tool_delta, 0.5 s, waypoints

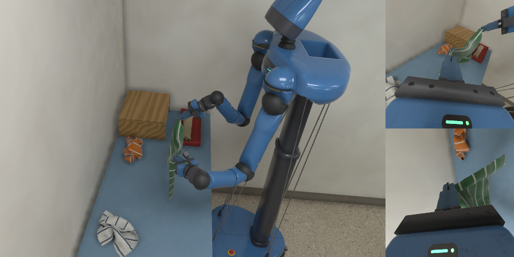R 27 1046 1526, -79 62 2, 62 79 -2, 3. L 15 1051 1198, -47 26 84, 87 0 49, 2. Base. Camera 2245, 5 59 81, 100 -9 0

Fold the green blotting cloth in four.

R500500500500500500499 L500500500500500500499 B501500500
